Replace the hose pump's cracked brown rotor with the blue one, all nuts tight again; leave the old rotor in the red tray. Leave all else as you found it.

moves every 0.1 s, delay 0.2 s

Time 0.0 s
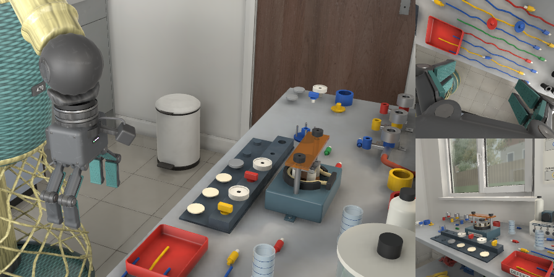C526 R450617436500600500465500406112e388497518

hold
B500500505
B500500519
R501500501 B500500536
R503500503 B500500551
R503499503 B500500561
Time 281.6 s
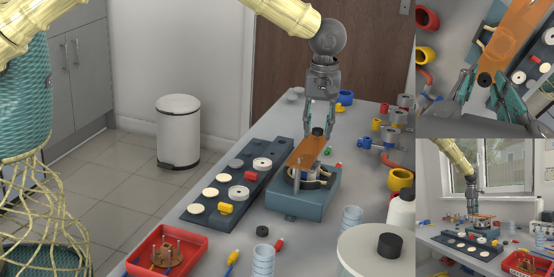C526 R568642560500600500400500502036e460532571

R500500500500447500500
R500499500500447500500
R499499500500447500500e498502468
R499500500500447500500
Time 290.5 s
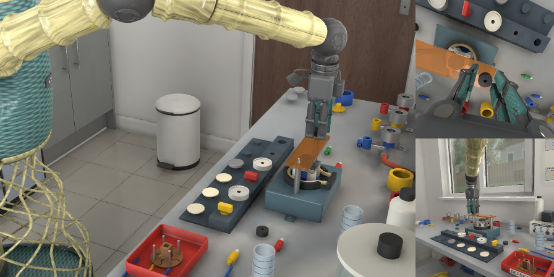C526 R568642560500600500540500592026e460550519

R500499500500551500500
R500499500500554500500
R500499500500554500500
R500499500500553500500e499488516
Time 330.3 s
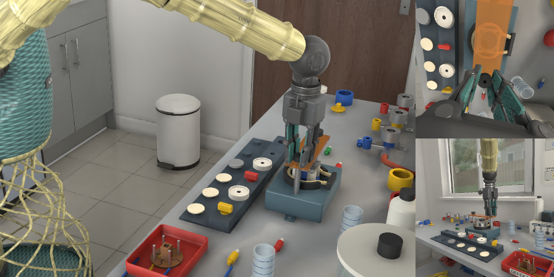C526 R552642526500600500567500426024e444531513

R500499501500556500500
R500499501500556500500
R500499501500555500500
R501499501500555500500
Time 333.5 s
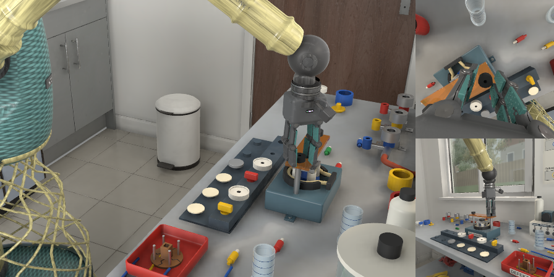C526 R552642526500600500411500454036e449523541

R499500500499445500500
R500500501500444501500e494511465
R500500501500445501500
R500500500500445500500
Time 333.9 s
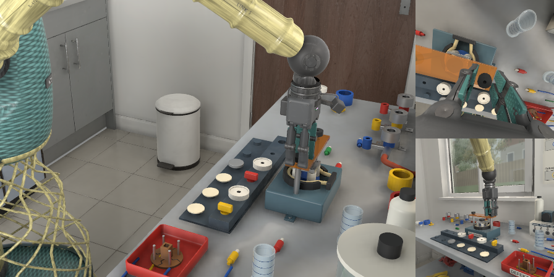C526 R552642526500600500474500403036e447526526

R500499501500444500500
R499499501500444500500e495516469
R499501501500445500500
R500501500500445500500
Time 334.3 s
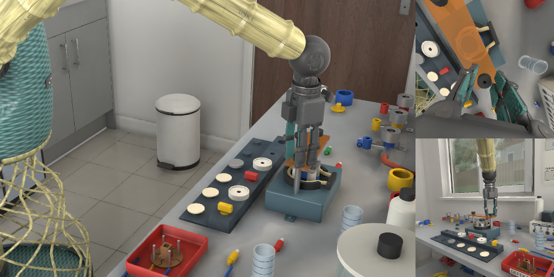C526 R552642526500600500555500416036e444532513

R500500501500445500500
R500499501500445500500e497518476
R500500501500444500500
R500500500500444500500
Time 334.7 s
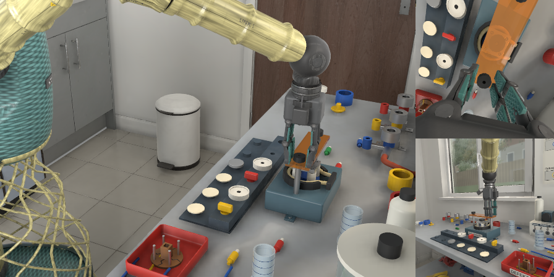C526 R552642527500600500599500484036e443539502

R499501501500444500500
R499499501500445500500e498518482
R500499501500446500500
R500501500500455500500
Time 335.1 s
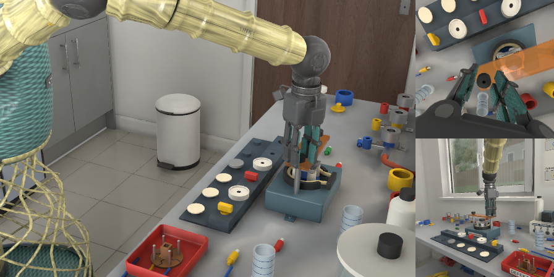C526 R552642527500600500584500554036e442544497

R500500501500467500500
R500499501500483500500
R500499501500495500500
hold
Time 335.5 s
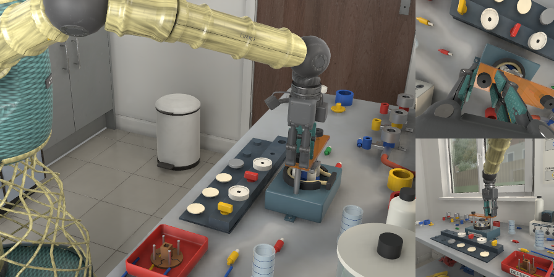C526 R552642527500600500530500595036e442550491

R500500501500500500500
R499499501500502500481
R499498500500512500500
R499498500500525500500e499495503
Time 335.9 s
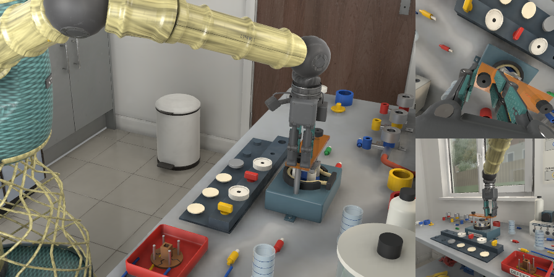C526 R552642527500600500528500596036e442550492

R499498502500537500500
R499498502500546500500
R499498502500550500500
R499498502500551500504e501486513
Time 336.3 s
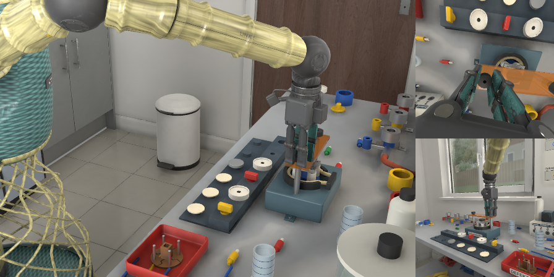C526 R552642526500600500572500569024e442546495

R499498501500551500500
R499498501500551499500
R500498502500551500500
R500498502500550500500
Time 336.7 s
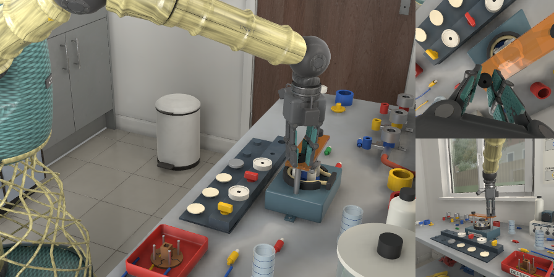C526 R552642526500600500600500500024e443539501

R500498502500550500500e502485519
R500498501500551500500
R499498501500551500500
R500498501500551500500
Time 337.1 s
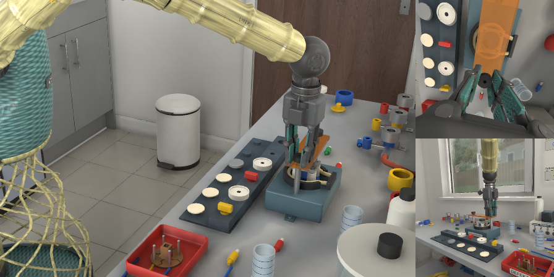C526 R552643526500600500573500431024e444533510

R500498501500551500500
R500498501500550500500e504488527
R500498501500550500500
R500498501500551500500
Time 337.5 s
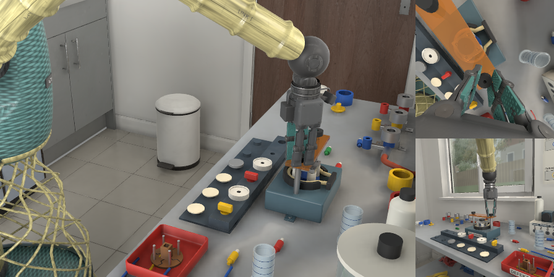C526 R552643526500600500506500400024e446527521

R500498501500551500500
R500498501500549500500e505493528
R500498501500542500500
R500498501500533500500
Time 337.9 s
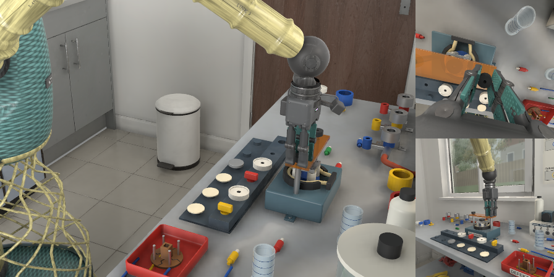C526 R552643526500600500435500424024e448523534

R500498501500529500500
R500498501500528500500
R500498501500528500500
R500498501500528500500
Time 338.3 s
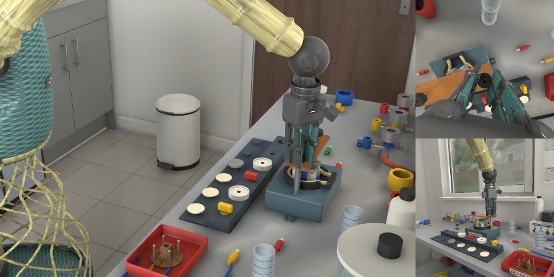C526 R551643526500600500408500461024e450522543

R500498501500527500500
R500498501500527500500
R500498501500528500500
R500498501500527500500
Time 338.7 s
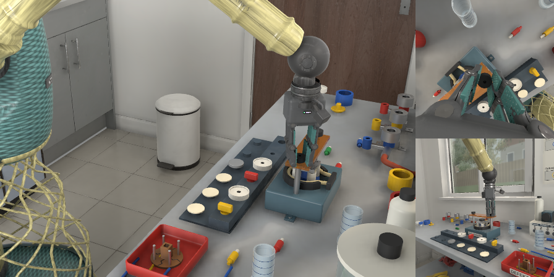C526 R551643526500600500400500502024e452522551

R500498501500520500500e501500511
R500499501500491500500
hold
hold
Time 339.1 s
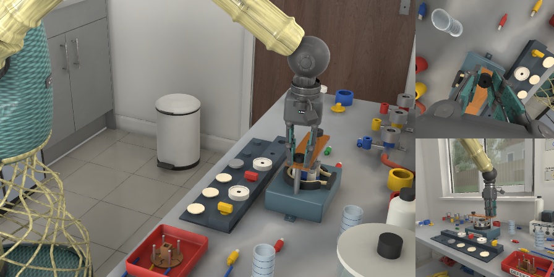C526 R551643526500600500403500526024e453523555

hold
hold
R500499501500509500500
R500499501500518500500
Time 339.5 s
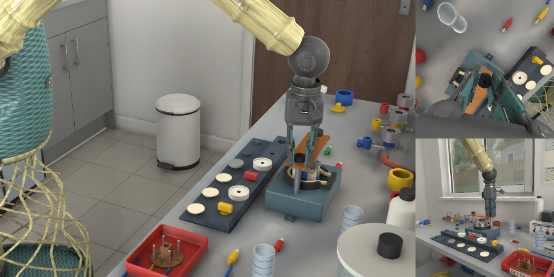C526 R551643526500600500401500515024e452523553

R500499501500523500500
R500499501500524500500
R500499501500525500500
R500499501500525500500
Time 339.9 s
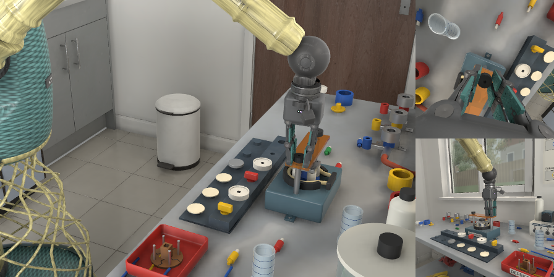C526 R551643526500600500410500543024e453523558

R500499501500525500500
R500499501500523500500
R499499501500515500500
hold
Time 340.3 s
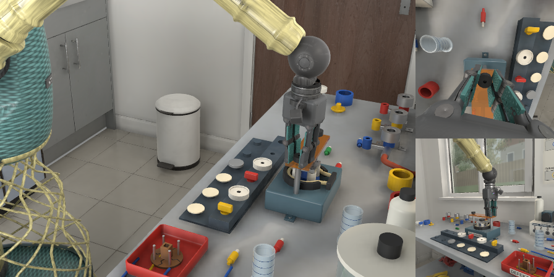C526 R551643526500600500429499571025e455525565

hold
R500499501500507500500
R500499501500513500500
R500499501500515500500
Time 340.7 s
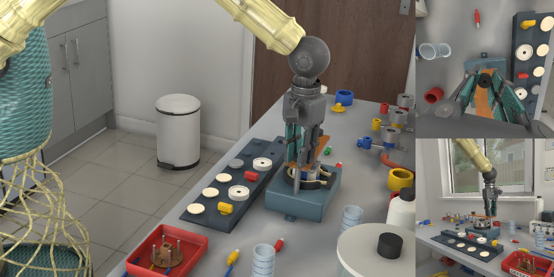C526 R551643526500600500435499576024e455525566

R500499501500515500500
R500499501500511499500
hold
hold
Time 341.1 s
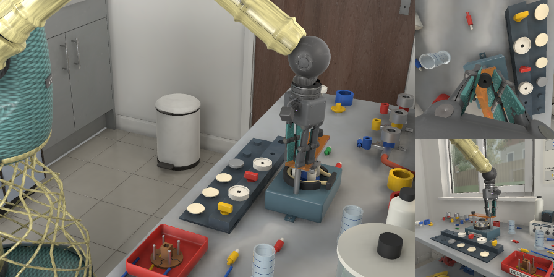C526 R551643526499600500448500586024e456526569

R500499501500502500512
hold
hold
hold
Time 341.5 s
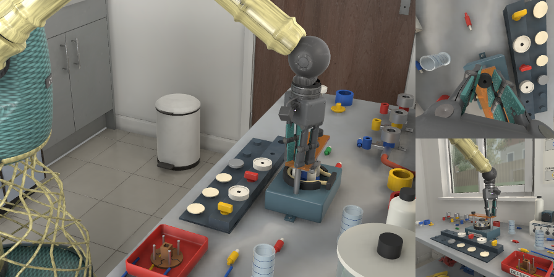C526 R551643526499600500449500586025e456526569

R499499500
R499493500
R499485500500500499540
R497475502500500499540
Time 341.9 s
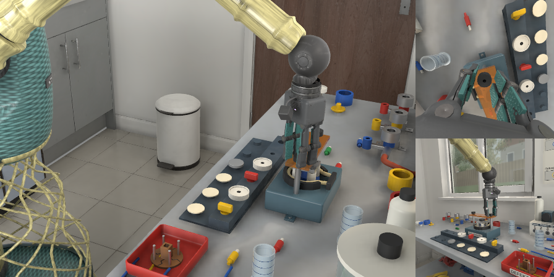C526 R552641526499600500450500587036e456525570

R493467503500500500540
R486465506500500500518
R479467509
R476474511
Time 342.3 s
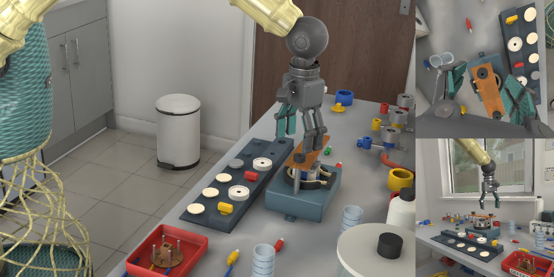C526 R548629527500600500450500587091e449518572

R476482511
R483490508
R489495505
R495498502
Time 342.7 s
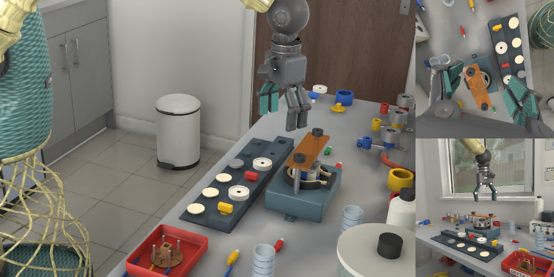C526 R539620532501600500450500587090e441510577

hold
hold
hold
hold
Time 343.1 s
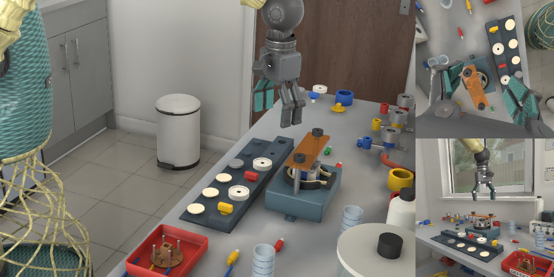C526 R538620532500600500450500587090e440509577

hold
hold
hold
hold
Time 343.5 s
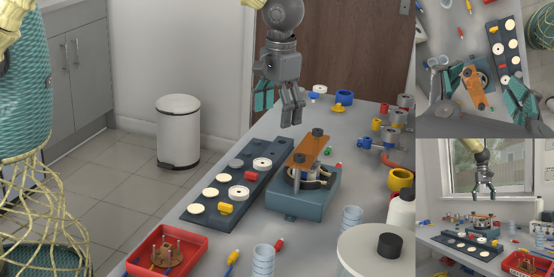C526 R538620532500600500450500587090e440509577

hold
hold
hold
hold
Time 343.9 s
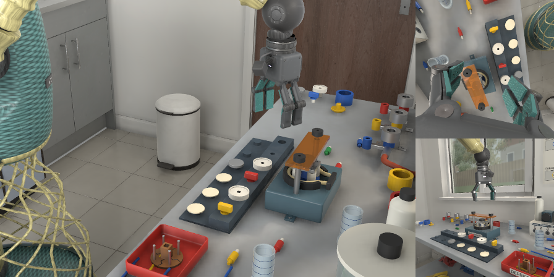C526 R538620532500600500450500587090e440509577

done
